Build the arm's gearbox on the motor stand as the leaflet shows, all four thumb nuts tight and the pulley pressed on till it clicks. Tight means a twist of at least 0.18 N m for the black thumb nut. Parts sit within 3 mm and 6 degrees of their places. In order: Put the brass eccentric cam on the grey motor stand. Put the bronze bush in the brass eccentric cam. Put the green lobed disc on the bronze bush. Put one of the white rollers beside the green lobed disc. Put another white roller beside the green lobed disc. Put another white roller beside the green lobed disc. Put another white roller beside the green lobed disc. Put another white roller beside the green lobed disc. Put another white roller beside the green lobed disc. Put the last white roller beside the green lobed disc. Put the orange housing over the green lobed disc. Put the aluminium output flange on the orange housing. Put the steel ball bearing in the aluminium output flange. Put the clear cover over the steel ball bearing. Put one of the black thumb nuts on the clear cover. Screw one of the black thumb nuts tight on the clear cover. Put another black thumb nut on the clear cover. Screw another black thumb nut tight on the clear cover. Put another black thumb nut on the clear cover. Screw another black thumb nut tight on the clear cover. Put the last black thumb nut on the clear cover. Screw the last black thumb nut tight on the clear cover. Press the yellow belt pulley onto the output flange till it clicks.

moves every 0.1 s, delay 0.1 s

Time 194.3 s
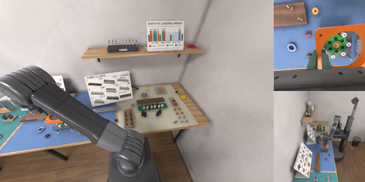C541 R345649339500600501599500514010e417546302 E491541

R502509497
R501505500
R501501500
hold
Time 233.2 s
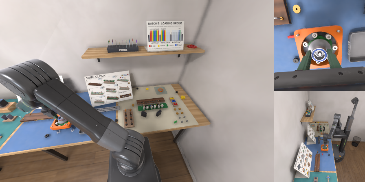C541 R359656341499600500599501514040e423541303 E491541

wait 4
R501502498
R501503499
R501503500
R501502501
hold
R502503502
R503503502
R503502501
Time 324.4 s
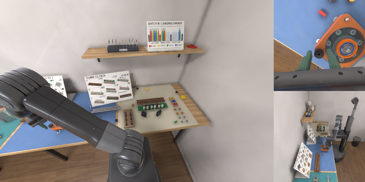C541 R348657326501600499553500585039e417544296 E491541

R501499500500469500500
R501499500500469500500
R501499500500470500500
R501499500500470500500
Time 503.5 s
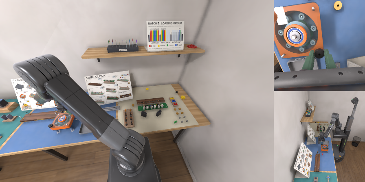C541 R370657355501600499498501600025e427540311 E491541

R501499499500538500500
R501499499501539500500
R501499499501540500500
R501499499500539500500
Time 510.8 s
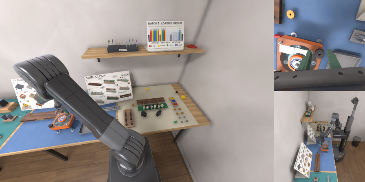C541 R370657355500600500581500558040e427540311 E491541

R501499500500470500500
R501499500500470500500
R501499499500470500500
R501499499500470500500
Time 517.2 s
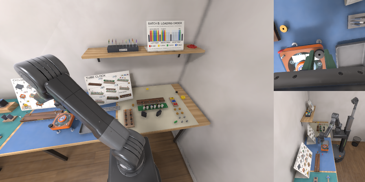C541 R370657355501600500600499505025e427540311 E491541

R501499500500513500500
R501499500500519500500
R501499500500530500500
R501499499501537500500
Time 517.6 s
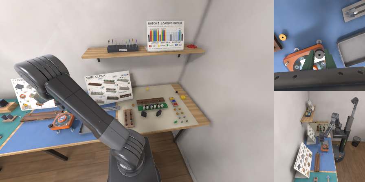C541 R370657356501600499597499474026e427540312 E491541

R501500499501533500504
R501500499500523500500
R501499500500516500500
R501499500500514500500
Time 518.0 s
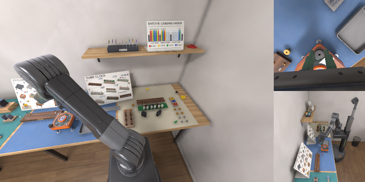C541 R370657356501600500580499440026e427540312 E491541

R501499499500513500500
R501499499500513500500
R501499500500513500500
R501499500500513500500
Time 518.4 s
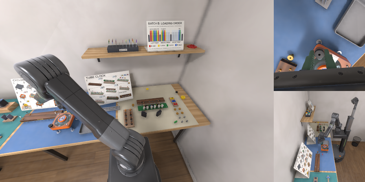C541 R371657355501600499566499425026e427540312 E491541

R501499500500513500500
R501499499501519500500
R501499499501530500500
R501499499500537500500
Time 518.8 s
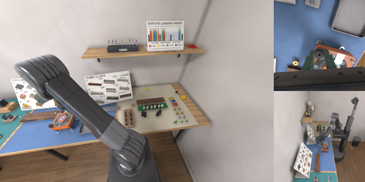C541 R371657355501600500540500408026e427540311 E491541

R501499500500530500500
R501499500500515500500
hold
hold
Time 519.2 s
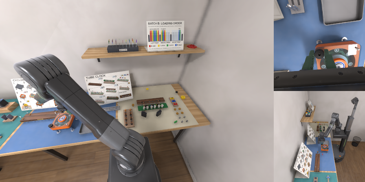C541 R371657355501600500513500401025e427540312 E491541

R501499500500500500514
hold
hold
hold
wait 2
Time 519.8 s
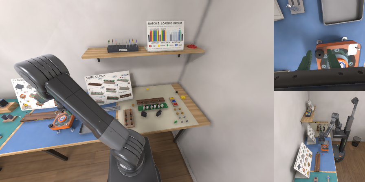C541 R371657355501600500513500401039e427540312 E491541

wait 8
R501499499500493500500
R501499499500481500500
R501499499500472500500
R501499499500470500500
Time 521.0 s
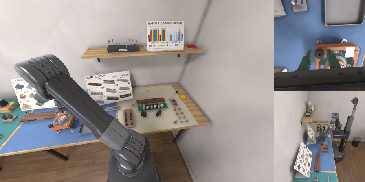C541 R371657355501600500531500405039e427540311 E491541

R501499499500470501500
R501499499499470501500
R501499500500470500500
R500500500500469500500
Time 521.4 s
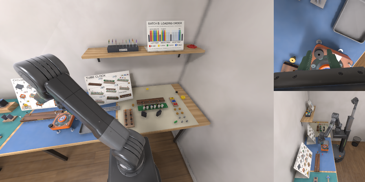C541 R371657355500600500571499429039e427540311 E491541

R500500499500469500500
R501499500500470500500
R502499500500470500500
R501499500500470500500
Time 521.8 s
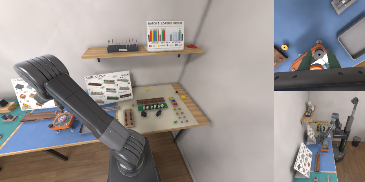C541 R370657355501600500595499469039e427540311 E491541

R501499499499470500500
R501499499499470500500
R501499500500470500500
R501499500500470500500
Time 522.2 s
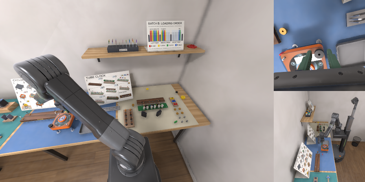C541 R370657356501600500599499514039e427540311 E491541

R502499499500470500500
R502499499500470501500
R501499499500469501500
R501499500500469500500
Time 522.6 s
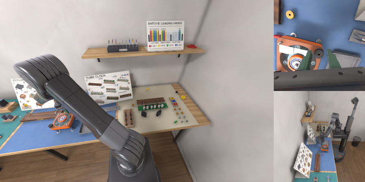C541 R370657355500600500582500557039e427540311 E491541

R500499500500470500500
R500499500500470500500
R501500499500470500500
R501500499500470500500
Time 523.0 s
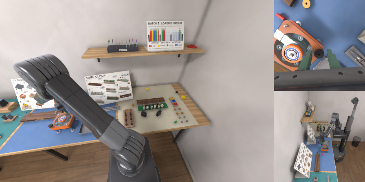C541 R370657356501600500547500588039e427540311 E491541

R501499499500470500500
R501499500500470500500
R501499500500470500500
R501499500500477500500
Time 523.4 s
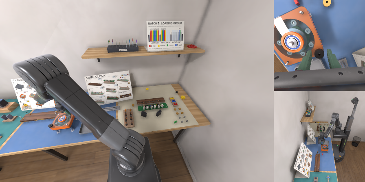C541 R370657355501600500503500600039e427540311 E491541

R501499499500489500500
hold
hold
hold
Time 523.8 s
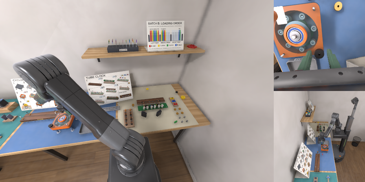C541 R370657355501600500488500599039e427540311 E491541

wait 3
R501499500500500500493
hold
hold
R501499499500500500504
hold
R501499499500500501493
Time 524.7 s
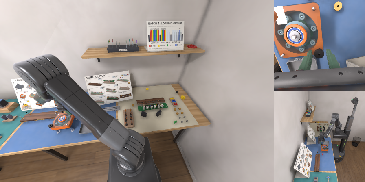C541 R370657355501600500488500599032e427540311 E491541

hold
R502499500500500500500
R502499500500500500493
hold
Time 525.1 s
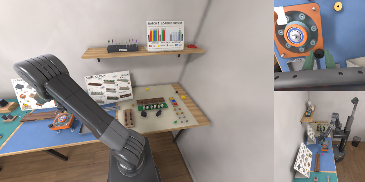C541 R370657355501600500488500599025e427540311 E491541

hold
R501499500
hold
hold
hold
hold
R501499499
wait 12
R501499499500509500500
R501499499500524500500
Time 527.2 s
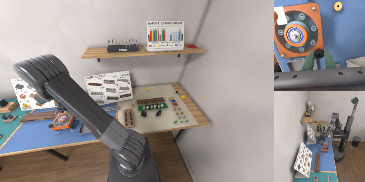C541 R370657355500600500489500599025e427540311 E491541

R501499499500535500500
R502499499500539500500
R501499500500540500504
R500499500501540500500
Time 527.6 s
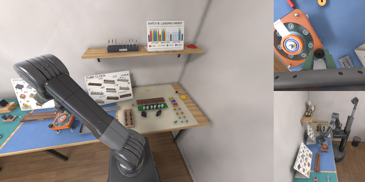C541 R370657355501600499540500592026e427540311 E491541

R500499500501534500500
R501499500500523500500
R501499499500516500500
R501499499500513500500
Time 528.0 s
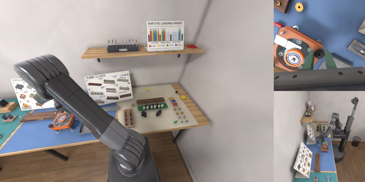C541 R370657355501600499575500566026e427540311 E491541

R501499499500513500500
R501499499500513500500
R501499499500513500500
R501499500500513500500
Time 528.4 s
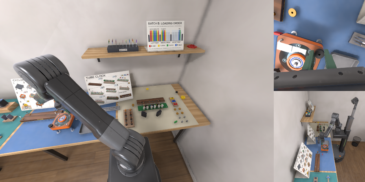C541 R370657355501600499587500550025e427540311 E491541

R501499500501513500500
R501499499500495500500
hold
hold
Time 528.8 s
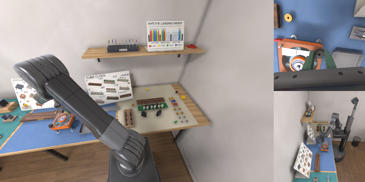C541 R370657355501600499589500547025e427540311 E491541

R501499500500500500504
hold
R501499499500500500515
hold
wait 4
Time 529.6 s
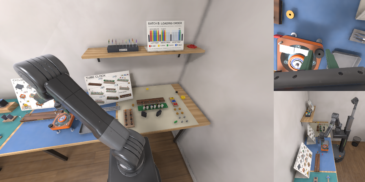C541 R370657355501600499588500547040e427540311 E491541

hold
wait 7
R501499500500493500500
R501499500500481500500
R501499500500472500500
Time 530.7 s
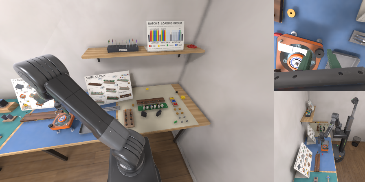C541 R370657355501600499581500558040e427540311 E491541

R501499500500470501500
R501499500500470501500
R501499500500470500500
R501500500500476500500
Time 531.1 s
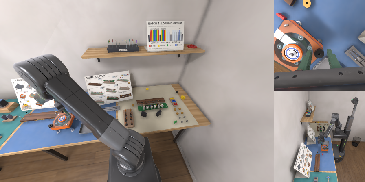C541 R370657355501600499547500588040e427540311 E491541

R501500499500489500500
hold
R501499499500500500500
R501499500
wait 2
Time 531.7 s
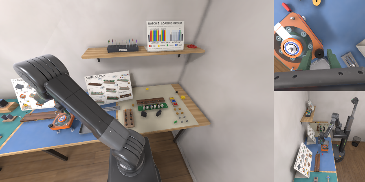C541 R370657355501600499537500593040e427540311 E491541

hold
R502499499500500500460
hold
R501499500
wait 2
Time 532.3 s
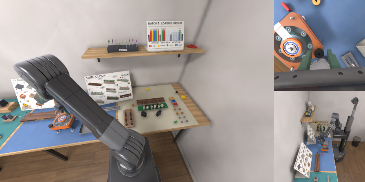C541 R370657355501600499537500593030e427540311 E491541

hold
R501499500
hold
hold
hold
hold
hold
hold
R501499499
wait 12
R501499499500503500500
R501499499500507500500
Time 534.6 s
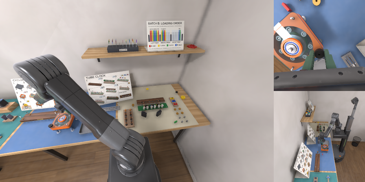C541 R370657355501600499538500593025e427540311 E491541

R501499499500510500500
R501499499500511500500
R501499499500511500500
R501499499500511500500
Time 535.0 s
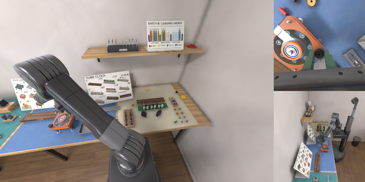C541 R370657355501600499551500586025e427540311 E491541

R501499500500509500500
R501499499500500500500
hold
hold
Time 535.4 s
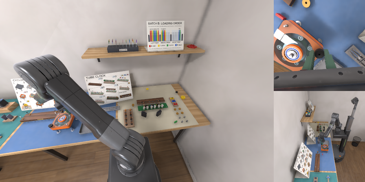C541 R370657355501600499556500583025e427540311 E491541

hold
hold
R501499499500499500515
hold
hold
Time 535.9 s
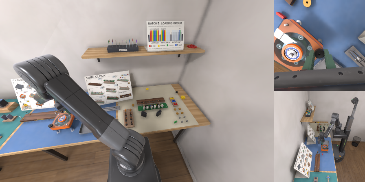C541 R370657355501600499556500583034e427540311 E491541

hold
hold
R501499500
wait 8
R501493500500500501500
